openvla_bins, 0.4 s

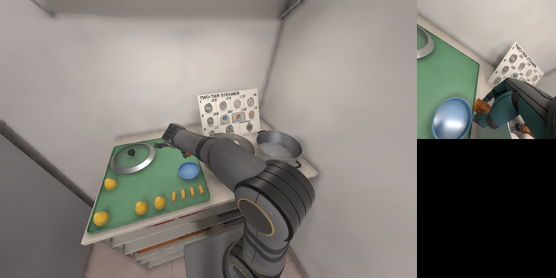R -99 64 633, -1 76 65, 18 -64 75, 15, tips 13 19 105, 13 57 106, 6 37 56. Base. Camera 618, 0 -76 -65

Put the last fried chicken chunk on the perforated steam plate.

167 104 142 127 173 166 1 128 128 128 128 128 128 128 128 128 128 128 128
